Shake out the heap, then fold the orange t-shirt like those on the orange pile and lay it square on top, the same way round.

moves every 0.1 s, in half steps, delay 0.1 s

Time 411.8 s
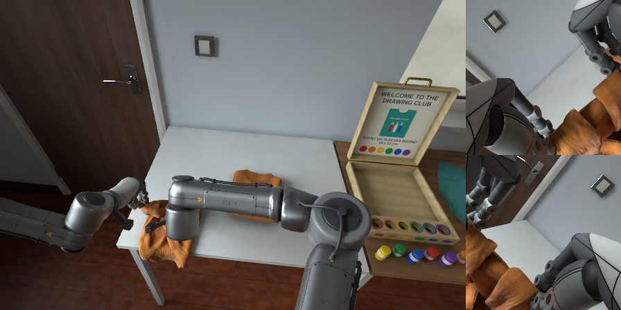C544 R469674371502596528487472595000t517541635i526556636m510556637r489551632e553605315 L433674374502596528472528408000t517459635i526445636m506443637r488449631e342600320

R501534463517502498500t505536483 L499532467517502498500t504466484
R501536463519502499500t505536483 L500536465519502499500t504466484
R500536465520500498500t505536484 L500536465519500499500t504466484e506552510
R500538465520500498500t505536484 L500538465519500499500t504466484e508556510
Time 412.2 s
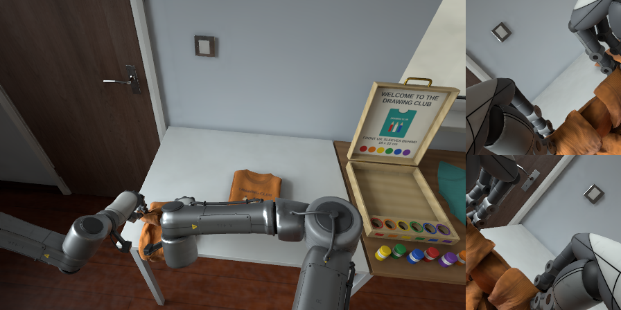C544 R469681364503591541487459591000t517541635i526556636m510556637r489551632e551613316 L432681367503591541472541413000t517459635i526445636m506443637r488449631e341613322

R495540462517500498500t505536484e462516517 L501540466520500498500t504466484e507558509
R493544461517500498500t505536483e394434530 L500544465520500498500t504466484e509564508
R497544466520500498500t505536483e327384533 L499544467519500499500t504466484e512564507
R503542472521502496500t505536484e307404521 L497548470517500498500t504466484e514566504
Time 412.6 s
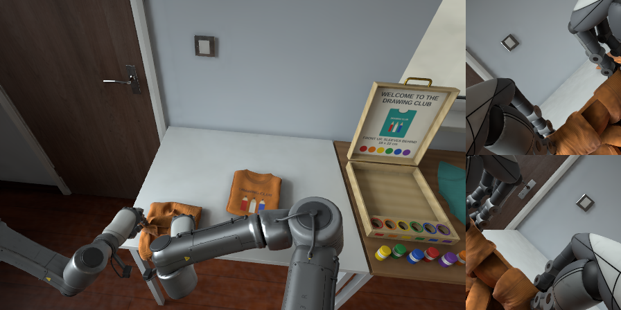C544 R468690357504585553486448584000t517542635i526556636m510556638r489551632e532604322 L432689361505584554472553420000t517459635i526445636m506443637r488449631e343626323

R504542477518502497500t505536484e327460507 L497546473517500498500t504466484e515562502
R504540481515502497500t505536484e363502501 L502544478517500498500t504466484e513558501
R503536483514502496500t505536483e399524499 L504538481514500499500t504467484e514552499
R501528487511502497500t505536483e431528499 L501528487512500500500t504467484e510538499
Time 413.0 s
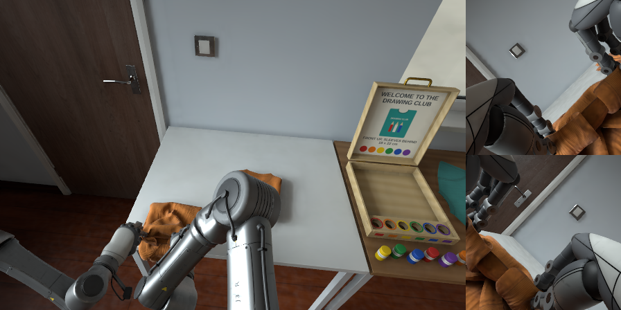C544 R468698354504578562486439578000t517542636i526556636m510556638r489551632e508600323 L431697357506578563473561426000t517459635i526445636m506443637r488449631e345636324

R500518488508502498500t505536483e459524499 L501518491t504467484
R501508494t505536483e478512498 Lt504467485
Rt505536483e491504499 Lt504467485
Rt505536483 Lt504467485
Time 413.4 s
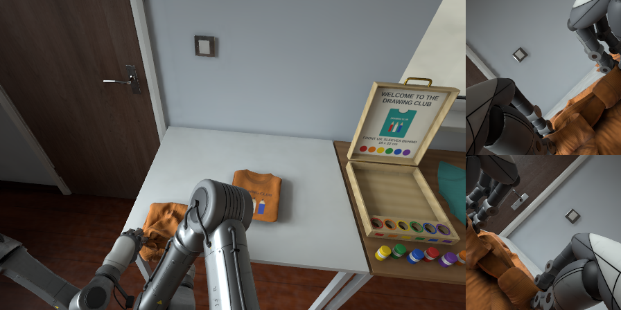C544 R468702352506574567486434574000t517542636i526556636m510556638r489551632e497604322 L431702355506574567473565429000t517459635i526445636m506443637r488449631e347641323

Rt505536483 Lt504467485
Rt505536483 Lt504467485
Rt505536483 Lt504467485
Rt505536483 Lt504467485
Rt505536483 Lt504467485
Rt505536483 Lt504467485
Rt505536483 Lt504467485
Rt505536483 Lt504467485
Rt505536483 Lt504467485
Rt505536483 Lt504467485
Rt505536483 Lt504467485
R501500498t505536483 L501500498t504467485
R501506498t505536483 L501506498t504467485
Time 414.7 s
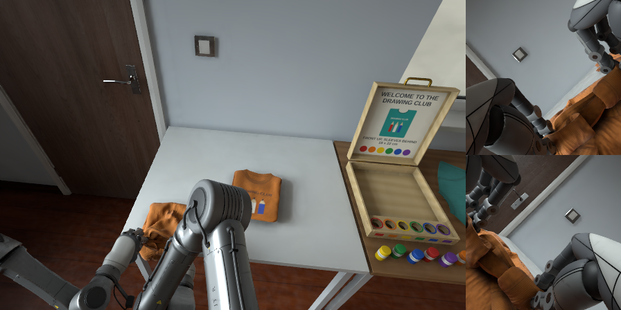C544 R468702352506574567486434574000t517542636i526556636m510556638r489551632e497604322 L431702355506575566473565429000t517459635i526445636m506443637r488449631e347641323

R502510501t505536483 L500510500t504467485
R502510501t505536483 L502510501t504467485
R502510501t505536483e497508501 L502510501502500501500t504467485
R503510499t505536483e491506499 L502510501t504467485
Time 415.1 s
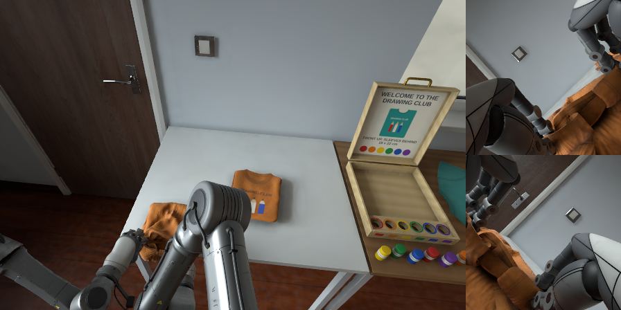C544 R468704353506574567486434574000t517542636i526556636m510556638r489551632e496607322 L431704356506574566473565429000t517459635i526445636m506443637r488449631e347643323

R503510499t505536483e491506499 L500510500t504467485
R500510500t505536483e493506500 L500510500t504467485
R500510500498500499500t505536483e496510500 L501512498t504467485
R503510499t505536483e496508500 L503512499t504467485
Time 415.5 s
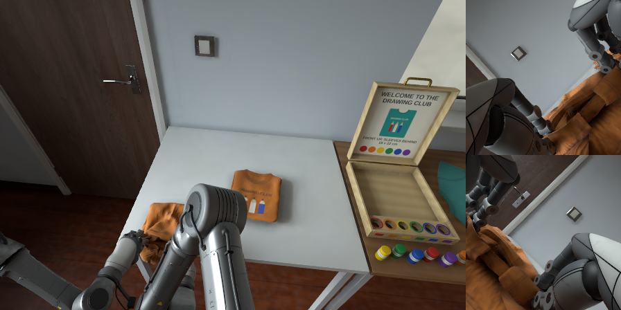C544 R468706353506574567486434574000t517542636i526556636m510556638r489551632e495608322 L431706356506574567473566430000t517459635i526445636m506443637r488449631e347644323

R503512499t505536483e497508501 L503512499t504467485
R501512498t505536483e497514501 L502510501t504467485
R501494498t505536483e504498500 L501496498t504467485
Rt505535483e504492500 L501492498t504468484
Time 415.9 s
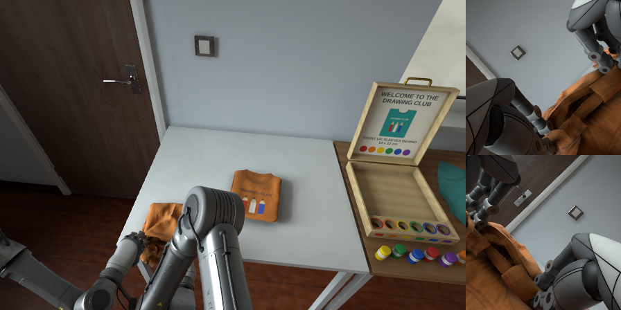C544 R468708353506574566485435574000t517542635i526556636m510556638r489551632e494609322 L431708356506574567473566430000t517458635i526445636m506444636r488449631e348645323

Rt505536483 Lt504468484m500511494
Rt505536483 Lt504468485
Rt505536483 Lt504468485
Rt505536483 Lt504468485
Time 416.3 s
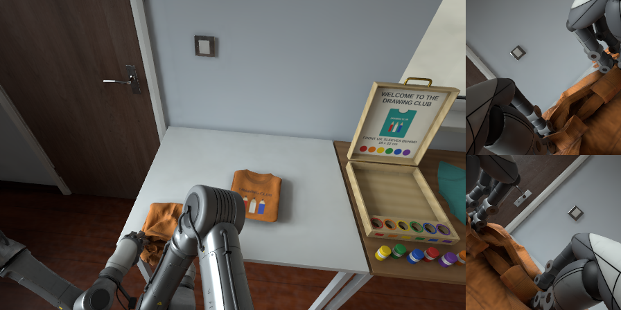C544 R468707353506575566485435575000t517542635i526556636m510556638r489551632e494608322 L431708356506574567473566430000t517458635i526445636m508444636r488449631e348645323

Rt505536483 Lt504468485
Rt505536483 Lt504468485
Rt505536483 Lt504468485
Rt505536483 Lt504468485
Rt505536483 Lt504468485
R503502499t505536483 Lt504468485
R503504499501500503500t505536483 L503500499501500498500t504468485
R503504499t505536483 L503502499t504468485
R503502499502500501500t505535483 Lt504468485
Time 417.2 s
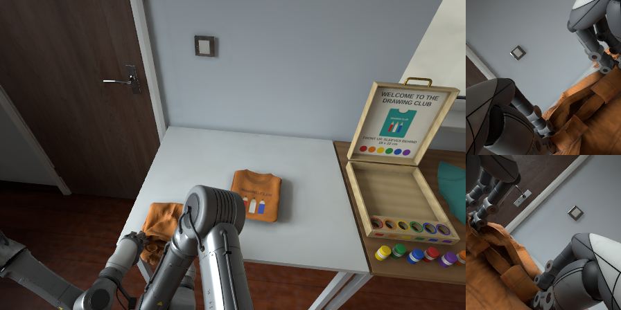C544 R468708353506575566486435575000t517542635i526556636m510556638r489551632e494609322 L431708356506574567473566430000t517458635i526445636m508444636r488449631e348645323

Rt505535483 L502500501t504468485
R501500503t505535483e494500499 L501500503t504468485
R503500506t505535483e492500498 L501498505t504468485
R504500509t505535483 L502498508t504468485
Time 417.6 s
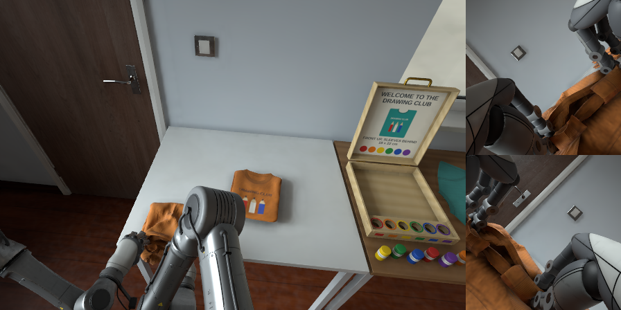C544 R468708353505574567486434574000t517542635i526556636m510556638r489551632e494609322 L432708357506574567473566430000t517458635i526445636m508444636r488449631e348645323

R503500511t505536483 L503498511t504468485
R502500513t505536483 L502498513t504468485
R504500514t505535483 L502498513t504468485
R503500515t505535483 L504498514t504468485
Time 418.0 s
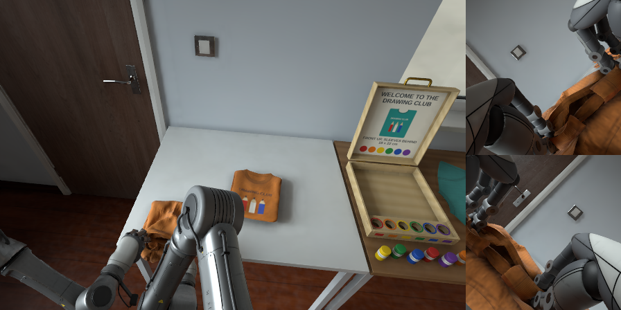C544 R468708356505574567486434574000t517542635i526556636m510556638r489551632e494608322 L432708359506574567473566430000t517458635i526445636m508444636r488449631e348644323

R503500515t505535483e498500499 L504498514t504468485
R504500514t505536483e494496499 L502498513t504468485
R503500511t505536483 L500498512t504468485
R502500508t505535483 L501498510t504468485
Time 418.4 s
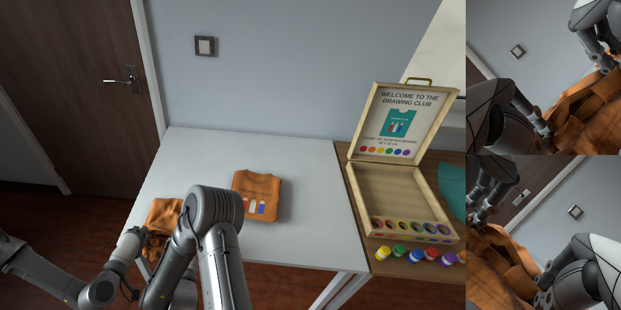C544 R468708359505574567486434574000t517542635i526556636m510556638r489551632e493607322 L432708362506574567473566430000t517458635i526445636m508444636r488449631e348643324

R503500506t505535483 L503500506t504468485
R503500506t505535483 L502500504t504468485
Rt505536483 Lt504468485
Rt505536483 L502498501t504468485
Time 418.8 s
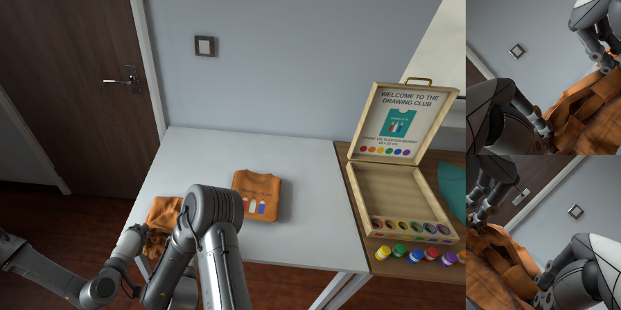C544 R468708360505574567486434574000t517542635i526556636m510556638r489551632e494607322 L432708364506574567473566430000t517458635i526445636m508444636r488449631e348643324

Rt505535483 Lt504468485
Rt505535483 Lt504468485
Rt505535483 Lt504468485
Rt505536483 Lt504468485
Rt505536483 Lt504468485
Rt505535483 L500500500t504468485
R502500501500502500500t505535483 L501500503499500502500t504468485
R502500501498502499500t505535483 L501500505t504468485
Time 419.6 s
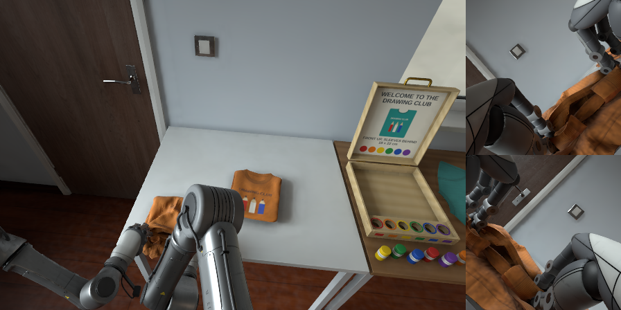C544 R468708361505574567486434574000t517542635i526556636m510556638r489551632e494607322 L432708364506574567473566430000t517458635i526445636m508444636r488449631e348643324

Rt505536483 L502498508t504468485
Rt505535483 L502498508t504468485
Rt505535483 Lt504468485
R503496499t505535483 L502494501t504468485
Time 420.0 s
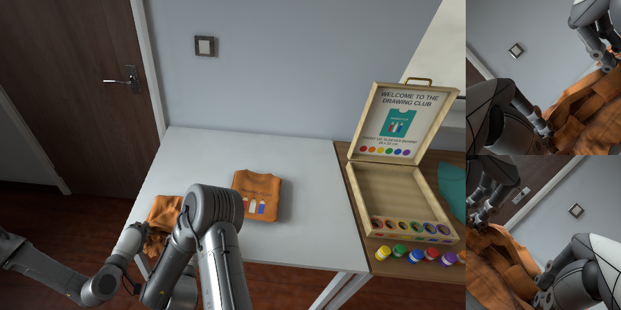C544 R468708361506575566486435575000t517542635i526556636m510556638r489551632e494607322 L432708366506574567473565430000t517458635i526445636m508444636r488449631e348642324

R502486501t505536483 L500486500t504468485e500486504
R502472501t505536483 L501472498498500499500t504468485e497474505
R502456501498500499500t505536483 L502454497497500501500t504468485
R502442501497500501500t505536483 L501442494496500502500t504468485
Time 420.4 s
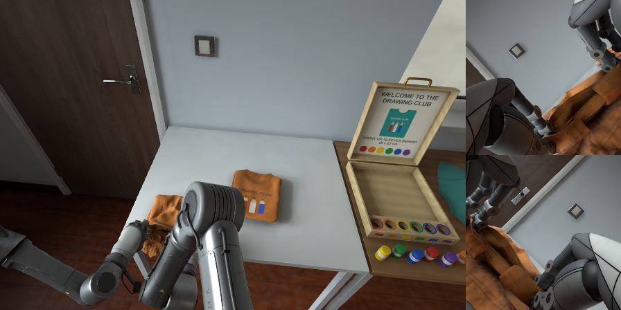C544 R469706361506575566486435575000t517542635i526556636m510556638r489551632e494604322 L432706366506575566473565429000t517458635i526445636m508444636r488449631e348640325

R503436499495500501500t505536483e535438492 L501436491495500501500t504468485e487456499
R502438497t505536483e550446494 L501436491t504468485e488454497
R502444497t505536483e539454493 L502442492t504468485e490460497
R501458494t505536483 L502458489t504468485
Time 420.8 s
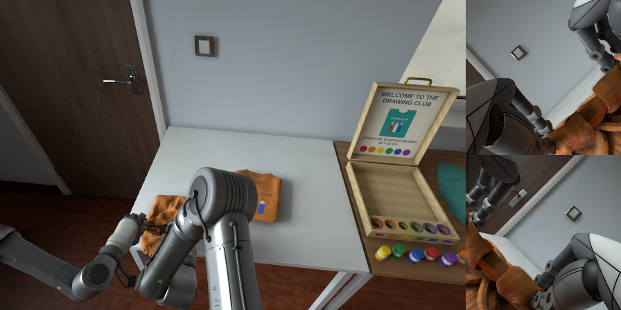C544 R469692361506577564486437577000t517542635i526556636m510556638r489551632e501589320 L432692365506577564472563427000t517458635i526445636m508444636r488449631e344629324

R498474492t505536483 L500476488t504468485
R498496487t505536483 L499496486t504468485
R500516484503500499500t505536483 L500516484503500499500t504468485
R501532482505500499500t505536483 L501532482505500499500t504468485
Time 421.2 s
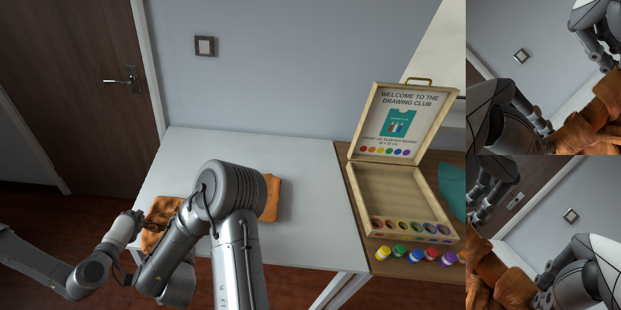C544 R468689359506577564486437577000t517542635i526556636m510556638r489551632e501588319 L432688363506577564472563427000t517458635i526445636m508444636r488449631e344629324

R502542480509500501500t505536483 L499542481507500500500t504468485e513544501
R499546481509500501500t505536483 L499546481509500501500t504468485e517544503
R501546482507500500500t505536483 L501546482507500500500t504468485e518544501
R502542485505500499500t505536483 L502542485505500499500t504468485e514540499
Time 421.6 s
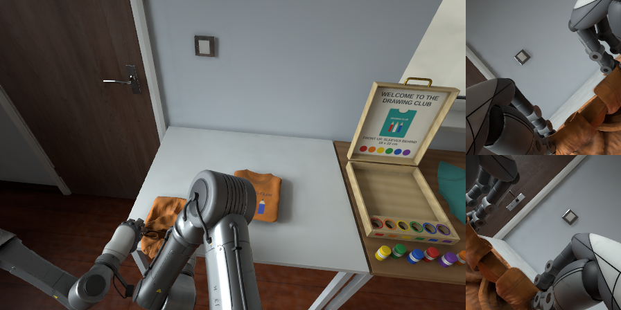C544 R468696357506574567486434574000t517542635i526556636m510556638r489551632e498597321 L432696360506574567473566430000t517458635i526445636m508444636r488449631e345636324

R502534489505500499500t505535483e476546502 L502534489504500500500t504468485
R500526493504500500500t505535483e475532499 L501526494504500500500t504468485
R500516496t505536483 L500516496t504468485
R502508497t505536483 L499508497t504468485
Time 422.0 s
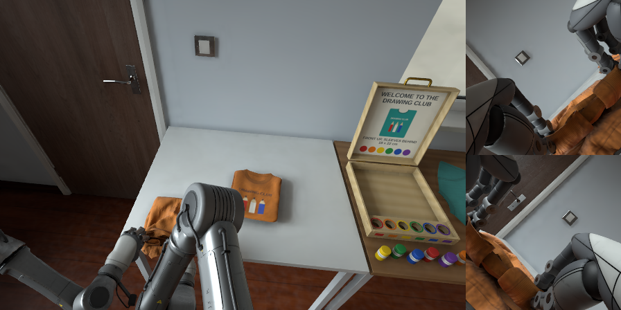C544 R468704355506571570486431571000t517542635i526556636m510556638r489551632e492607322 L432704358506571570473569433000t517458635i526445636m508444636r488449631e348644323

Rt505536483 Lt504468485
Rt505535483 Lt504468485
Rt505535483 Lt504468485
Rt505536483 Lt504468485
R501496498t504531486i495483493m496489494r500503501 L504498498t503472488i495516493m498507496r500497501
R498494496t499505497i499507501m498508499r499517503 L506496494t499497498i500493501m499488501r500481504
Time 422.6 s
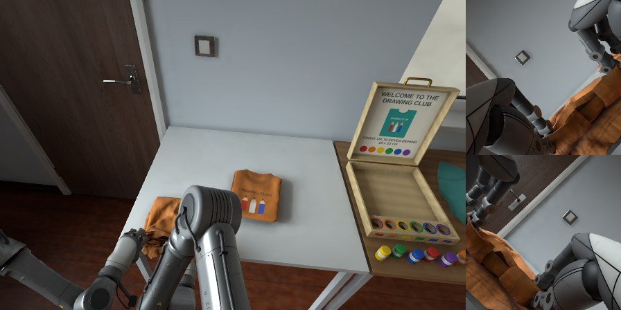C544 R468705355507571570486431571000t517542635i526556636m510556638r489551632e492608322 L431705358506571570473569433000t517458635i526445636m508444636r488449631e348644323

R496494495503498499500t495471500i501536502m500534500r500537502 L505494491499502497500t494529501i502463502m500463501r500461503
R496494491t493457499i498545499m499546499r500545499 L504492489t494538501i502459500m500460501r500454499
R498494487t493458499i498533498m498535498 L502492485499504497500t493542499m499471499
R497494485i498517496m498517497 L503494483499504497500t497522498i499482497m499484498
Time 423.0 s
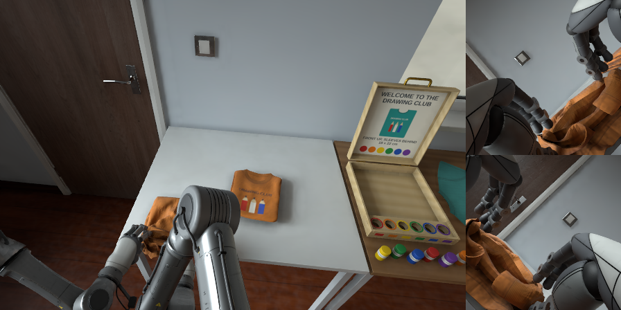C544 R467704354506570571485430570065t512513636i526593638m508594638r489593634e491607322 L432704356508571570473569433061t512486636i525409638m507408637r488406633e347644323

R497494482t499493499r500506498 L501494482
R498494480r500503499 L501494482502502497500
R499494478502500501500i500501500 L499494481502504497500
R498494480 L499496481502504497500e497498498
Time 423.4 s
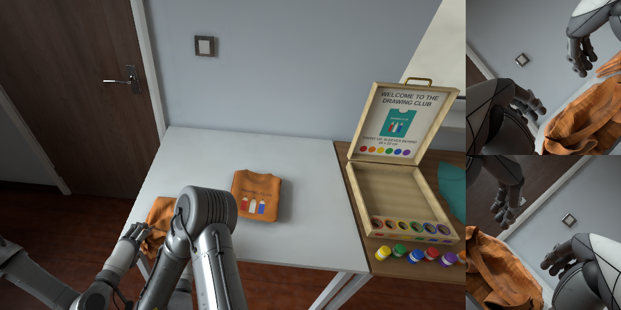C544 R466703350506570571485430570087t510499634i525603635m506603635r489603631e490608321 L432703353511570570473570434087t510501634i525397636m506397636r488397632e346645322

R497496482502500501500 L503496483502504497500
R496498486503500499500 L504496486502502497500
R498500487 L504500486504502498500
R497500489502500501500 L505500487504504498500
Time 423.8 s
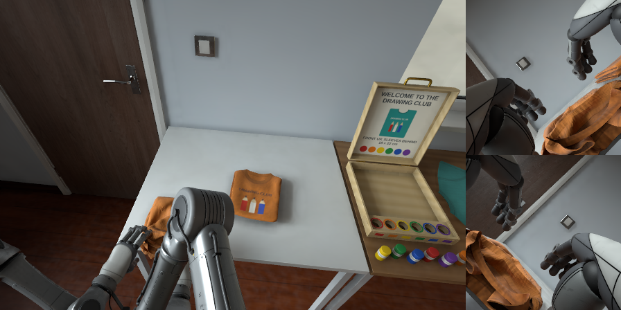C544 R466702347506569572485429569087t510499634i525603635m506603635r489603631e489609321 L433702350514570570474571435087t510501634i525397636m506397636r488397632e346645322

R497502489502500501500 L507502488502504497500
R496504491 L506502490502504497500
R497504494503498499500 L504504493504504498500
R497504498504498500500 L504504498504504498500
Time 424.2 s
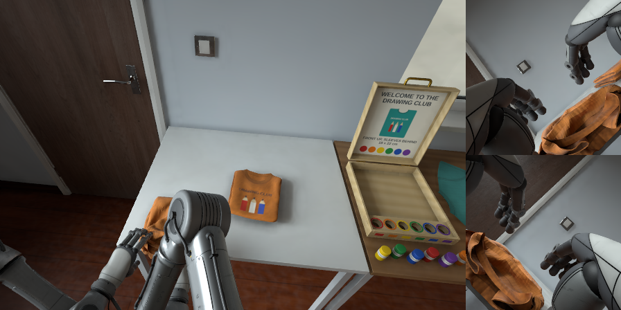C544 R465703346506568573485429568087t510499634i525603635m506603635r489603631e487610321 L434703348518568571474573437087t510501634i525397636m506397636r488397632e346647321

R500506500 L503506499502502497500
R500508500 L503506499502502497500
R499508502502500501500 L503506499505504496500
R499508502504500500500 L504508500505504496500
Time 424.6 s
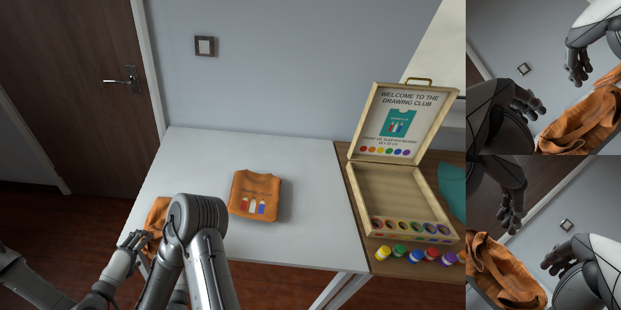C544 R464705346505567574485427567087t510499634i525603635m506603635r489603631e486613321 L434704348521566572474575439087t510501634i525397636m506397636r488397632e345648321

R501508503 L502508501504504498500
R502508501 L502508501504504498500
R502508501502500501500e492512498 L502508501
R501508503e490510497 L504508500503502499500e509502505
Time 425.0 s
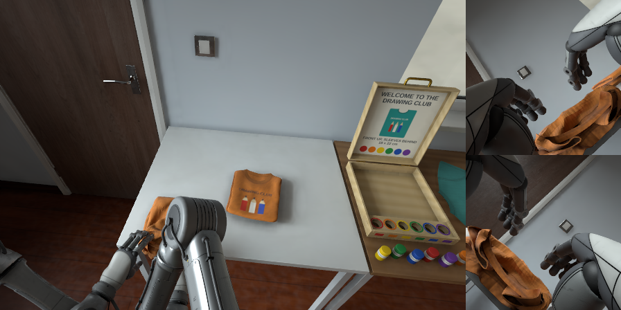C544 R464707347505566575485426566087t510500634i525603635m506603635r489603631e485616320 L434706349525563574474578443087t510501634i525397636m506397636r488397632e345650320

R500508504e492506498 L503506502
R501506505 L504506505503500499500
R500506507503500499500 L504506509
R501506510 L504506509
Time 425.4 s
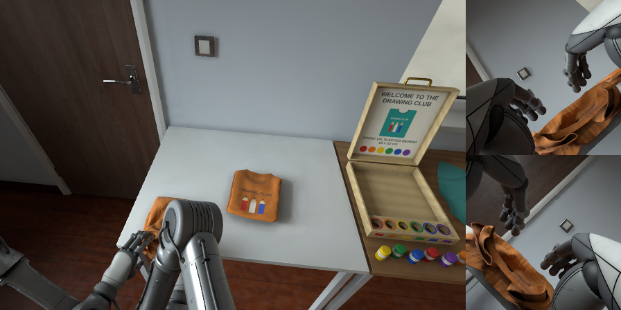C544 R464709348505565576485426565087t510499634i525603635m506603635r489603631e483617320 L435708350525561575474579444087t510501634i525397636m506397636r488397632e347651321

R501506510e494506499 L503506511
R501506510e492502498 L502504508
R502504508 L502502508
R503502506 L503502506
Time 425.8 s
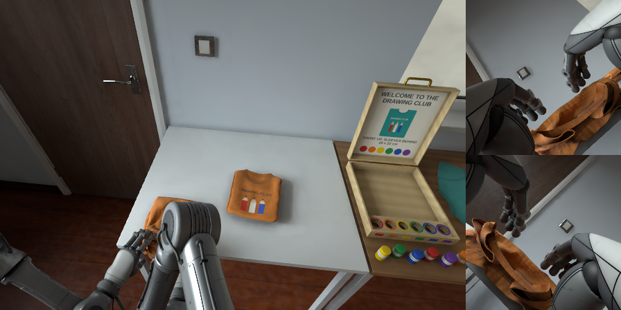C544 R464710351505564576485425564087t510500634i525603635m506603635r489603631e482618320 L435710352525561575474579444087t510501634i525397636m506397636r488397632e347651321

R503500506 L503502506502500501500
R500500507 L501500505
R501500505 L501500505
hold
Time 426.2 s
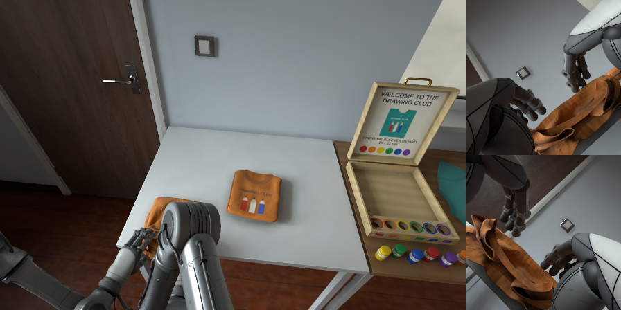C544 R464711352505564576485425564087t510500634i525603635m506603635r489603631e483618320 L435710354525561575474579445087t510501634i525397636m506397636r488397632e348651321

hold
hold
R502502504494500503500t500502500i500496500m500497500r500497500 L501502503491500499500t500498500i500502500m500503500r500502500
R505506508486498504500t501506500i500492500m500493500r500493500 L501506510483500502500t501494500i500506500m500506500r500506500
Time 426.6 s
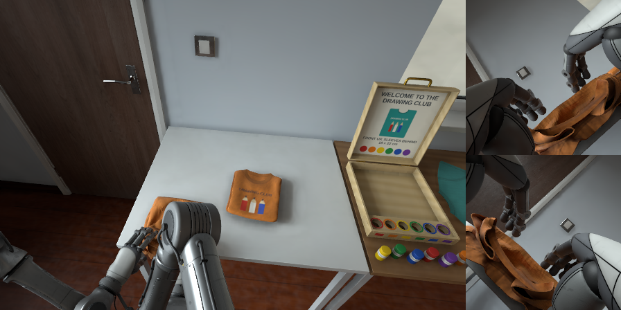C544 R464711353505565576485425565087t510500634i525603635m506603635r489603631e483617320 L436710354525561575474579444087t510501634i525397636m506397636r488397632e347650321

R504506509485498503500t501509500i500490500m500490500r500490500 L502504513480500502500t501491500i500509500m500509500r500509500e496472507
R501504505486498504500t502510500i500489500m500489500r500489500 L504502509483500502500t502490500i500510500m500511500r500511500e500476507
R501502503489498503500t502510500i500489500m500489500r500489500 L504502505486500501500t502490500i500510500m500511500r500511500e500482504
Rt502510500i500489500m500489500r500489500 L503502502490500501500t502490500i500511500m500511500r500511500
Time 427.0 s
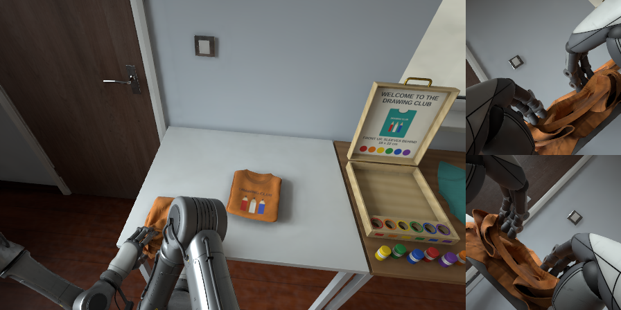C544 R464713354502572569486432572065t512509634i525590635m506591635r489591631e487613321 L436712357525571566473570434066t512491634i525408636m506408636r488408632e347646322

R502498497497500501500t502510500i500489500m500489500r500489500 L501500498493500500500t502490500i500511500m500511500r500511500
R501496494t502510500i500489500m500489500r500489500 L499498495t502490500i500511500m500511500r500511500
R502494492t502509500i500495500m500495500r500495500 L499494495t502491500i500511500m500505500r500505500
R502492492t501508500i500495500m500495500r500495500 L500492493501498503500t501492500i500506500m500505500r500505500
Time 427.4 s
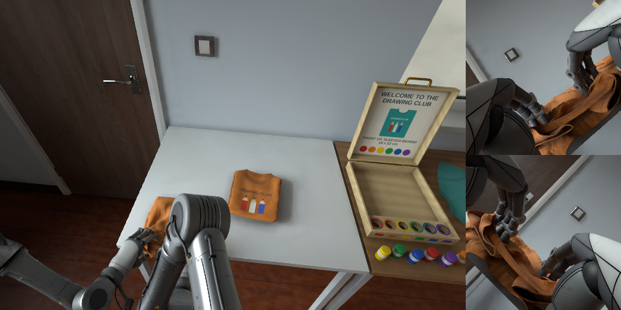C544 R464713354502574568486433573039t514522634i525577635m506577635r489577631e487613321 L436713356524574563473567431041t514479634i525421636m506422636r488422632e346645322

R502490492t500503500m500496500 L500490493t500497500i500504500m500504500r500504500
R503490495t500503500m500497500 L500490493499498502500t500497500
R503490495496500500500t501509498i499494499m500497499r500495500 L500490496495500501500t500492498i500508498m500503499r500505500
R503490495491500499500t502519495i499489497m500495498r500494500 L499490497492500502500t501482496i499513497m500505498r500507500
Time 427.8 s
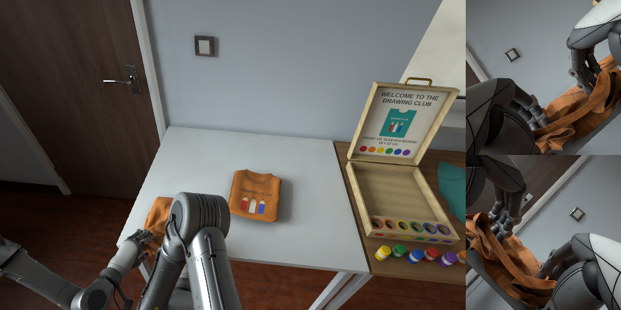C544 R464711353502574567486433573030t515527634i525574635m506574635r489574631e487611321 L435711355523575563473567430030t515473634i525427636m506426636r488426632e345644322

R504490498487500502500t501518495m500494498 L499488497486498504500t501484496m500505498
R505490499483500502500t500507498i500495499m500497499r500496500 L499488497484498504500t500493498i499505499r500505500e497470505
R505490499480500502500t498498501i500500501m500499501r500497500e539464504 L500486500481498505500t499502501i500499501m500501501r500504500e498462508
R504488498477500503500t498495502m500500501e560468508 L500488500481498505500t498505502e496462507
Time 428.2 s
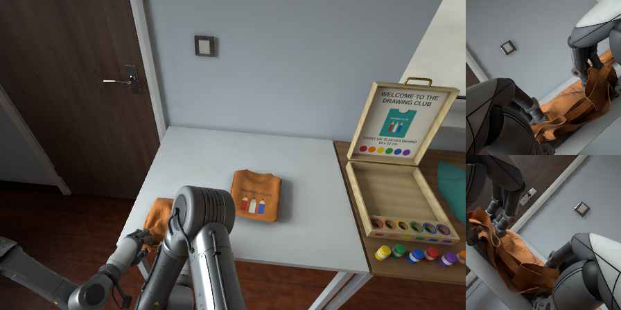C544 R465710352502580559486441580010t517541631i525566634m506569634r489568631e492604321 L435710355520581555473559424009t517460631i524437633m506431634r488433632e344638323

R503488499477500503500t498495502i500501501r500498500e572476508 L501488498479498504500t498505502r500503500
R504490500480500502500r500498500e570480507 L500490500480500502500t499503501m500501500r500503500
R504492500483500502500t499497501r500498500e552480503 L499492502482500503500
R502492504483500502500r500498500e532478498 L501492503485500503500t499502501i501500501m500501500
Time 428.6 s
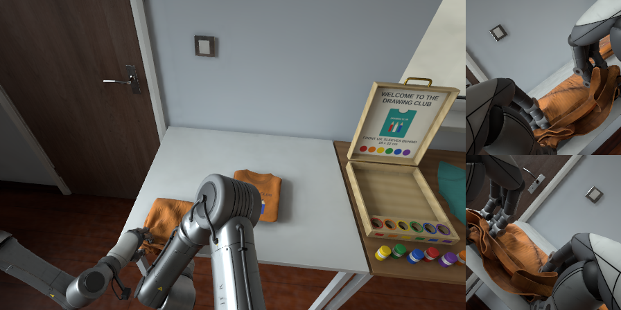C544 R465708352501588547487453588016t516536633i525567635m506569635r489565631e505599322 L434708355518589543472546416015t516465633i524436634m506431635r488437632e343631323

R501494503487500502500t499498500e518480497 L501492503488500500500
R501494503492500502500 L501494503493500500500
R502496501495500501500t500498500 L502498501495500501500i500501500m500501500r500502500
R502498501m500500501 Lt500499500m500502500
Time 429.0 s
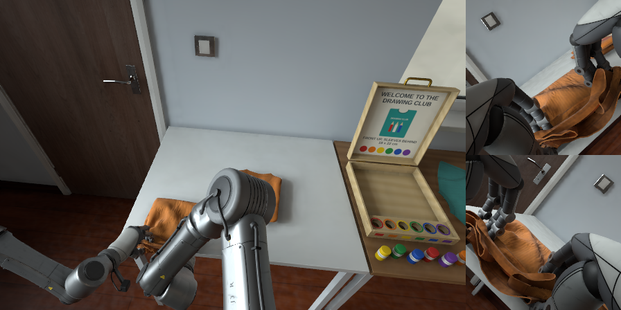C544 R465708353500592540488461591019t516533633i525567635m506569634r489564631e508595322 L434708356517592536471539413017t516467634i525436635m506432635r488438632e343627323

Rt500499501 L503498499
Ri500501500
Lr500501499
Rm500499500r500499500 L501498498i500501500
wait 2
Ri500499501 Lm500501500r500501500
hold
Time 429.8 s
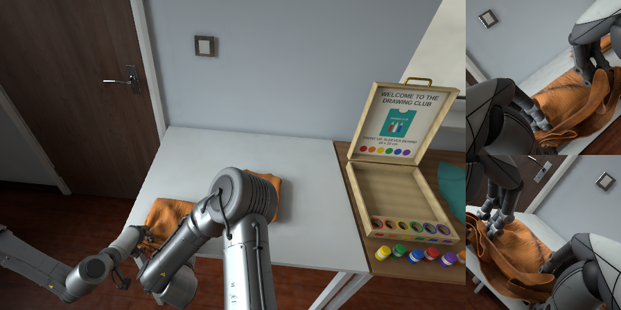C544 R465708353500592539488461591020t515532634i525568635m506568635r489563631e508595322 L434708356517592535471538412015t516467634i525437635m506434635r488440631e343627323

Ri500499500 Lt500499500
Rt500501500m500499500r500499500
Ri500499500
hold
Rt500501500i500499500 Li500501500
Rm500499500r500499500
Rt500501500 Lm500501500
R503500499497498501500 L501498498497500501500t500499500r500501500
R502500501494498499500t500501500i500499500 L503500499496500502500
